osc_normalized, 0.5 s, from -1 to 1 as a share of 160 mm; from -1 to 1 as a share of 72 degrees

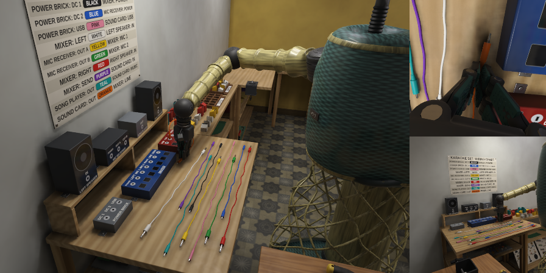R 636 -315 27, 0 0 -100, 82 -57 0, 6. Base. Camera 741 909 762, -14 -87 -46, -99 15 2

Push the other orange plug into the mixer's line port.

[-0.252, 0.134, 0.033, -0.009, 0.007, -0.272, 1.00, 0.000, 0.000, 0.000]
